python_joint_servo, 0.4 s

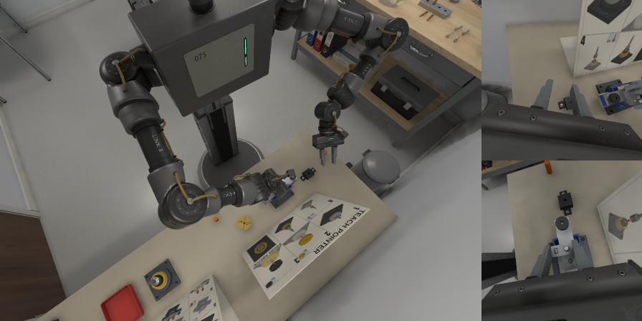R joints 79 9 -120 93 -26 -4 -106, 444 58 935, -5 55 -84, 100 8 0, 38. L joints 64 58 -114 124 4 -50 -95, 482 255 978, 67 -24 -70, -34 -94 0, 35. Torso joints 902. Base. Camera 617 -207 1837, -36 17 -92, 52 86 -4
right.servo_j([1.375, 0.161, -2.102, 1.627, -0.449, -0.078, -1.856])
right.gripper.move(0.038)
left.servo_j([1.124, 1.008, -1.992, 2.166, 0.076, -0.878, -1.665])
left.gripper.move(0.035)
torso.move(0.902)
base.move(0.000, 0.000, 0.000)

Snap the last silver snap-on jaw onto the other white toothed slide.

right.servo_j([1.358, 0.152, -2.109, 1.601, -0.444, -0.076, -1.868])
right.gripper.move(0.000)
left.servo_j([1.129, 1.007, -1.992, 2.161, 0.066, -0.873, -1.656])
torso.move(0.901)
